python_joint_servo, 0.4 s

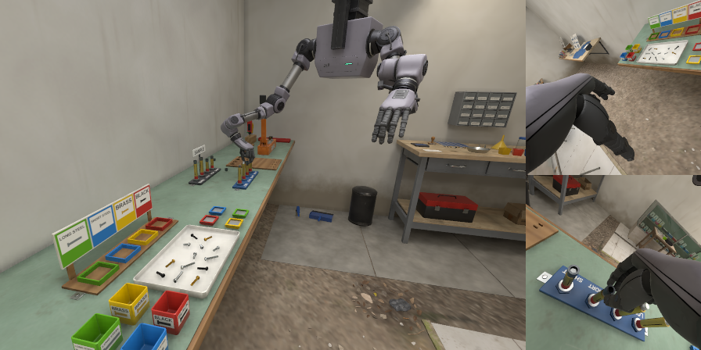R joints 21 17 55 45 -101 -128, 401 -346 94, 0 0 -100, -46 89 0, 16, tips 15 32 125, 22 63 125, 5 62 125, -11 40 66, -27 38 59. L joints 25 25 91 25 -79 1, 592 425 353, 0 0 -100, -100 0 0, 96, tips 15 12 123, 26 -105 124, 5 -106 125, -16 -106 122, -40 -102 103. Torso joints 717. Base. Camera 1387 642 464, -72 -63 -31, -66 75 2
right.servo_j([0.375, 0.290, 0.956, 0.787, -1.759, -2.227])
right.gripper.move(0.016)
right.move_thumb(0.015, 0.032, 0.125)
right.move_index(0.022, 0.063, 0.125)
right.move_middle(0.005, 0.062, 0.125)
right.move_ring(-0.011, 0.040, 0.066)
right.move_little(-0.027, 0.038, 0.059)
left.servo_j([0.428, 0.434, 1.595, 0.432, -1.375, 0.010])
left.gripper.move(0.096)
left.move_thumb(0.015, 0.012, 0.123)
left.move_index(0.026, -0.105, 0.124)
left.move_middle(0.005, -0.106, 0.125)
left.move_ring(-0.016, -0.106, 0.122)
left.move_little(-0.040, -0.102, 0.103)
torso.move(0.717)
base.move(0.000, 0.000, 0.000)

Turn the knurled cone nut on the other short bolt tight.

right.servo_j([0.370, 0.294, 0.963, 0.796, -1.755, -2.215])
right.gripper.move(0.000)
right.move_thumb(0.017, 0.051, 0.117)
right.move_index(0.021, 0.053, 0.122)
right.move_middle(0.005, 0.053, 0.121)
right.move_ring(-0.011, 0.040, 0.063)
right.move_little(-0.027, 0.038, 0.057)
